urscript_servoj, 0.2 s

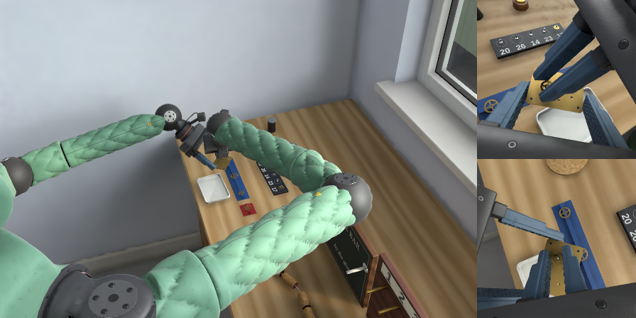R joints 83 38 -96 95 66 -57 -141, 913 -116 819, 43 20 -88, 42 -91 0, 16. L joints 62 21 -66 75 -81 61 -54, 901 -100 806, -3 -76 -65, -100 5 -1, 69. Torso joints 604. Camera -273 -589 1872, 72 25 -65, 30 -95 -4
servoj([1.4533, 0.6685, -1.6722, 1.6518, 1.1439, -0.9964, -2.4614]) # right
rq_move(219) # right
servoj([1.0882, 0.3641, -1.1561, 1.3078, -1.4101, 1.0673, -0.9475]) # left
rq_move(95) # left
set_torso([0.604])

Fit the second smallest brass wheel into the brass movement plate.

servoj([1.4517, 0.6686, -1.6734, 1.6523, 1.1392, -0.9960, -2.4588]) # right
rq_move(255) # right
servoj([1.0880, 0.3651, -1.1554, 1.3088, -1.4089, 1.0683, -0.9482]) # left
rq_move(117) # left
